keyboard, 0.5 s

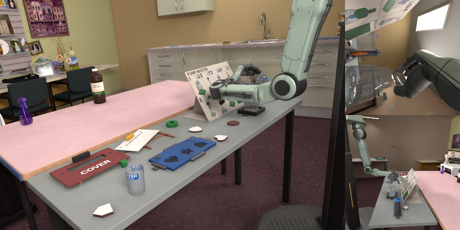R 408 280 1356, 97 22 13, 4 -63 77, 45, tips 20 19 149, 27 84 150, 5 84 150, -16 77 145. Base. Camera 458, -3 31 95, 100 9 0

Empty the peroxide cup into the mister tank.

> a1 r1 w1 l1 x15
